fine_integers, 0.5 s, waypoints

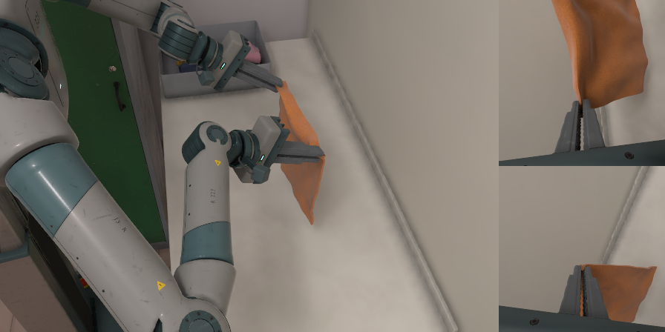R 584 -235 323, 87 12 -47, -47 -7 -88, 5. L 586 9 323, 82 -12 -57, -56 7 -82, 5. Base. Camera 258 -855 1029, 20 65 -73, 95 -30 -1
58358,-23529,32265,-16514,14257,-8598,489,58637,908,32330,-15401,17665,-9352,546,0,0,0

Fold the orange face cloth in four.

58347,-23527,32275,-16502,14257,-8592,696,58625,928,32336,-15378,17661,-9352,674,-2,-5,0
